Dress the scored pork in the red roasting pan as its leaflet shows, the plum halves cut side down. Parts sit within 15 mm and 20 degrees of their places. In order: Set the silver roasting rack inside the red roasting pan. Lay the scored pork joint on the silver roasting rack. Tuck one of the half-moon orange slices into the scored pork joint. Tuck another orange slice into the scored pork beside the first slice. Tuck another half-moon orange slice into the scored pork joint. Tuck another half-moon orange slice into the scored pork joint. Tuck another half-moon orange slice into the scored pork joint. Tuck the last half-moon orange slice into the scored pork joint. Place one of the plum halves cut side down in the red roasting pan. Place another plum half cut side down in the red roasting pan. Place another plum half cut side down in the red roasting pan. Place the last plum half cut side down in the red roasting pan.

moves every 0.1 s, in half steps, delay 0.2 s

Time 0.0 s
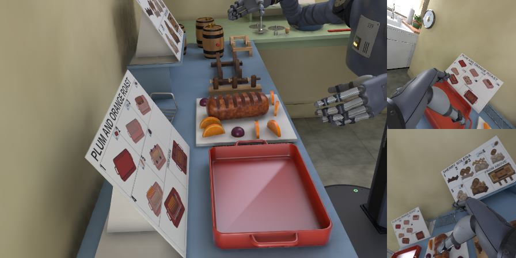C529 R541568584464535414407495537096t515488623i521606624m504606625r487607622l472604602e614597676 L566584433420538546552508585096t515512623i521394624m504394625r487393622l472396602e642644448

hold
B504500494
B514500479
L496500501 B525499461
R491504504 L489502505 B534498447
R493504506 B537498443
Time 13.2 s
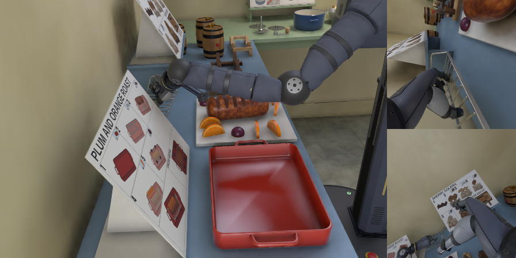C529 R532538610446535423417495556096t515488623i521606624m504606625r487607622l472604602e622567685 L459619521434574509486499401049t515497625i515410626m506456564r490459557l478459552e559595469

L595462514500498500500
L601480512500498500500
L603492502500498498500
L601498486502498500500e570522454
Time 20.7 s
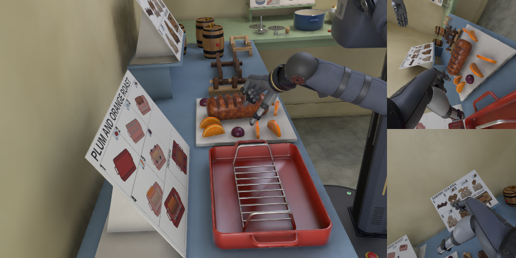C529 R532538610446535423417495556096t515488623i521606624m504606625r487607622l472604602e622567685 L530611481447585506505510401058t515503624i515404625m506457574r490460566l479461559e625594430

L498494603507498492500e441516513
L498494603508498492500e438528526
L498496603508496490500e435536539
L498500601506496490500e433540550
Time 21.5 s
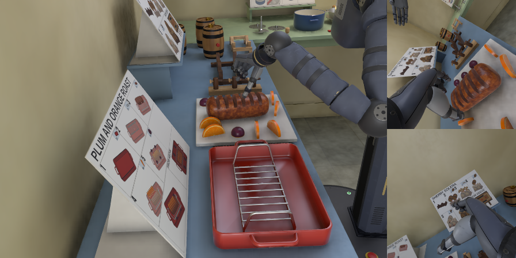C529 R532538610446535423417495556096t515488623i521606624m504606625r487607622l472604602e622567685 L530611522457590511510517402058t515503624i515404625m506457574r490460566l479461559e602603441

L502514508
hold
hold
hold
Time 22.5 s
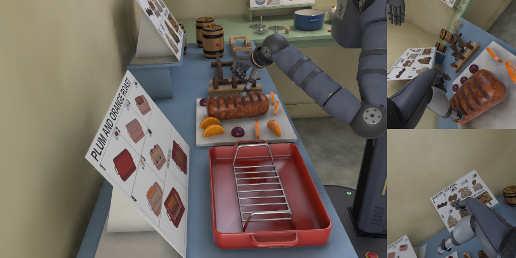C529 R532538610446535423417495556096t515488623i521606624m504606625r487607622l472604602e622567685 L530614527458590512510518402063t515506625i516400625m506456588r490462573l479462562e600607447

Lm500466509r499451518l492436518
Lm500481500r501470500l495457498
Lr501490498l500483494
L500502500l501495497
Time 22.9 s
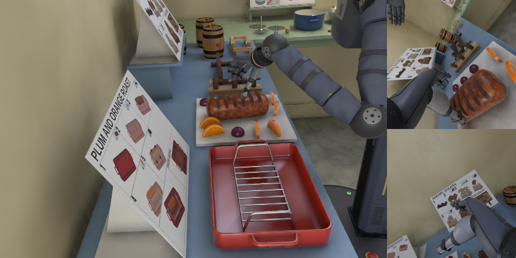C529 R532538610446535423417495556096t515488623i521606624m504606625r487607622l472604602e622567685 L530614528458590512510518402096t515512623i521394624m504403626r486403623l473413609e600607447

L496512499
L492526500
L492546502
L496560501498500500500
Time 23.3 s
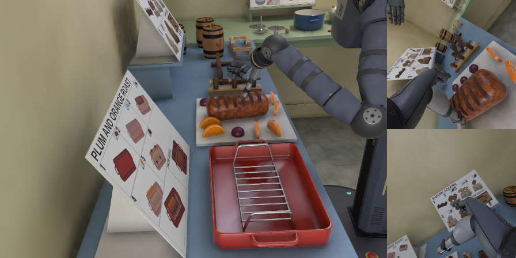C529 R532538610446535423417495556096t515488623i521606624m504606625r487607622l472604602e622567685 L530615527458590512510518402096t515512623i521394624m504394625r487394622l473398603e600608447

L498558500
L500546500
L500534500
L500524500
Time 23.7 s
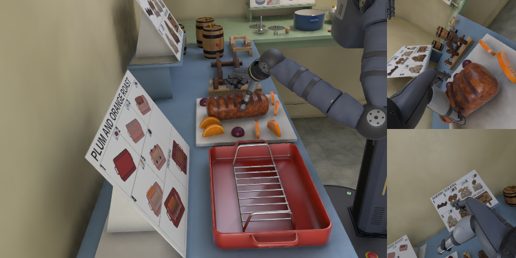C529 R532538610446535423417495556096t515488623i521606624m504606625r487607622l472604602e622567685 L528627528458590511510517402096t515512623i521394624m504394625r487394621l473398604e605610448

L500512500e508506507
L500504500
hold
hold
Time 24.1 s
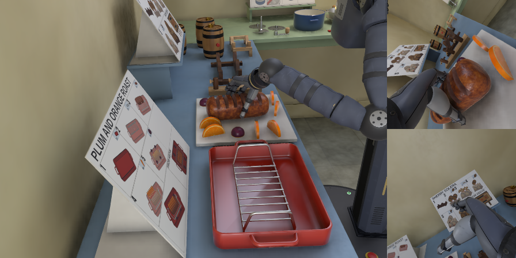C529 R532538610446535423417495556096t515488623i521606624m504606625r487607622l472604602e622567685 L528632528458590511510517402096t515512623i521394624m504394625r487394621l473398604e606610448

hold
Lt500491501i500505501m500506500r500505500l499505503
hold
Lt500492501i500505501m500506500r500505500l500505502
Lt500494500i500506500m500506500r500505500l500505502
Lt500499500i500506500m500506500r500505500l500505502
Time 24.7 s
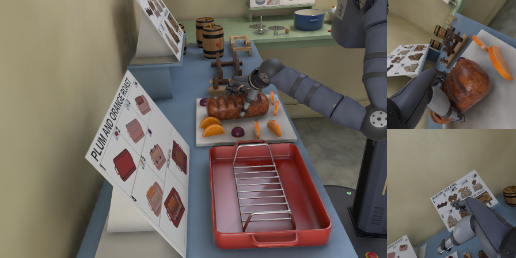C529 R532538610446535423417495556096t515488623i521606624m504606625r487607622l472604602e622567685 L528632528458590511510517402092t515505624i521398625m504398625r487398621l472403606e606610448

Li500499500m500506500r500505500l500506501
Lt500498500i500499500m500501500r500506500
Lt500482501i500508501m500503500r500506500l500497499
Lt501468499i500518501m500506500r500503501l499493498
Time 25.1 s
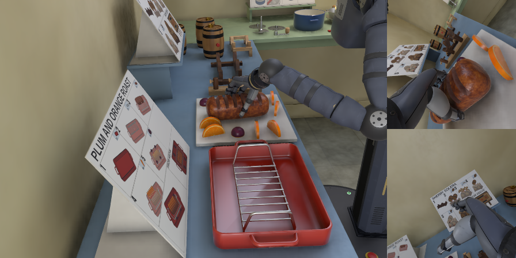C529 R532538610446535423417495556096t515488623i521606624m504606625r487607622l472604602e622567685 L528632528458590511510517402085t515504624i521403625m504404625r487403621l473411609e606610448

Lt501458497i500521501m500510500r501506501l499494498
Lm500511500r501507501
Lt502461495i500520500m500513499l500501500
Ll500502501
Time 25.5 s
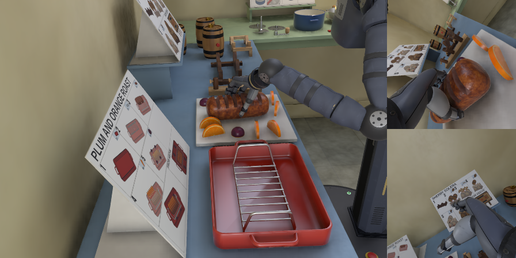C529 R532538610446535423417495556096t515488623i521606624m504606625r487607622l472604602e622567685 L528632528458590511510517402078t516499624i521406625m504405625r487404622l472408608e606610448

Li499520500l500501501
L500492498t501463495r500507500
L500480498l500502501
L501462496
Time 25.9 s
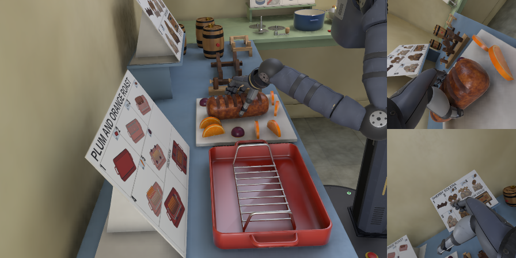C529 R532538610446535423417495556096t515488623i521606624m504606625r487607622l472604602e622567685 L528632528458590511510517402075t516497624i521407625m504406625r488405622l472409609e606611449

L501438496m500511500r500507500
L503424477502494502500
L506430443500486500500t497462495e511474465
L505448423500478500500e534472460
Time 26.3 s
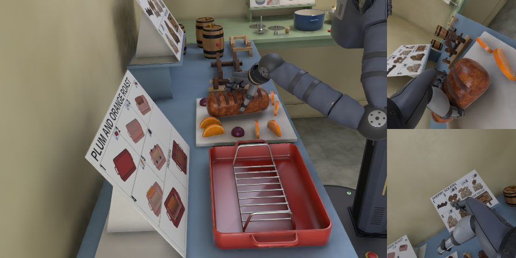C529 R531538610446535423417495556096t515488623i521606624m504606625r487607622l472604602e622567685 L528624526458590511511517402075t519498625i521407625m504407625r487406621l472411609e603608446

L505466421500470500500e547478465
L506476425500466500500t496462495i500519500r501507500e549484473
L504480427500464500500e551490480
L502484428500464500500e551496491
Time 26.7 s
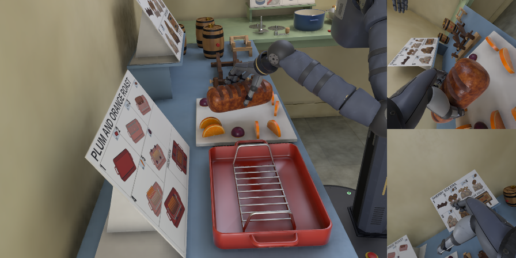C529 R532538610446535423417495556096t515488623i521606624m504606625r487607622l472604602e622566685 L528616513457590505525517405075t518498625i521407625m504407625r487406621l472411609e610604440

L502486426498464500500e551498497
L504486425498464500500t495462495e548500502
L504488427498464500500e544502505
L504488427498464500500e536504506
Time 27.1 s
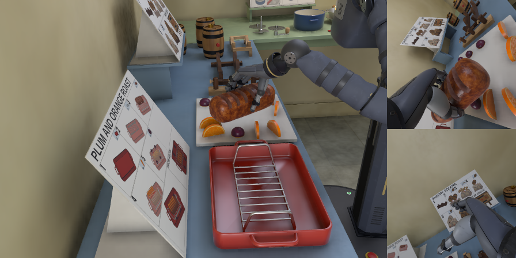C529 R532538610446535423417495556096t515488623i521606624m504606625r487607622l472604602e622567685 L529613494458590492552517417075t518498625i521408625m504407625r488406621l472411609e623603438

L502488428498464500500
L502486428498464500500
L502488428500464500500
L504488425500464500500
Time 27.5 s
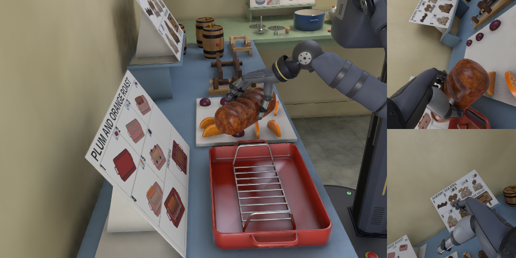C529 R532538610446535423417495556096t515488623i521606624m504606625r487607622l472604602e622567685 L529612480461590482570517431075t516498625i521408625m504407625r488406621l472411609e629603439

L504488425498464500500
L502486428498464500500
L500486428498464500500
L502488428498464500500
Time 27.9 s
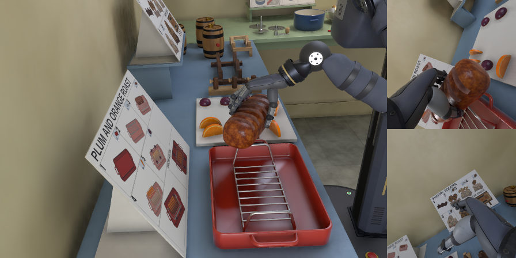C529 R532538610446535423417495556096t515488623i521606624m504606625r487607622l472604602e622567685 L530611463467590473586517452075t516498625i521408625m504407625r488406621l472411609e634605442

L502490428498464500500
L502494426498464500500
L501498422498464500500
L501506424498470500500
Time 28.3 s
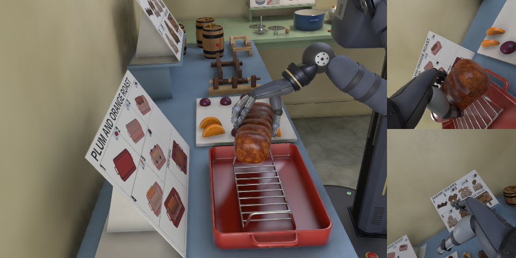C529 R532538610446535423417495556096t515488623i521606624m504606625r487607622l472604602e622567685 L530610444477590464597517480075t516498625i521408625m504407625r488406621l472411609e633607444

L502518428498480500500
L502526446
L505526474500498500500
L503516497
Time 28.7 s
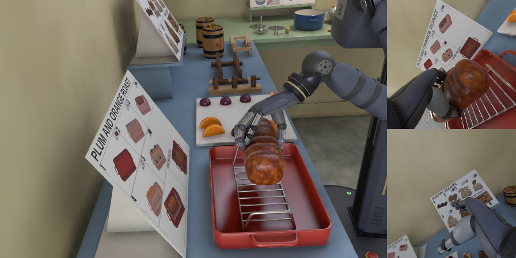C529 R532538610446535423417495556096t515488623i521606624m504606625r487607622l472604602e622567685 L530614427484590460599517499075t516498625i521408625m504407625r488406621l472411609e634608446

L503506503498500500500
hold
L501492504
hold
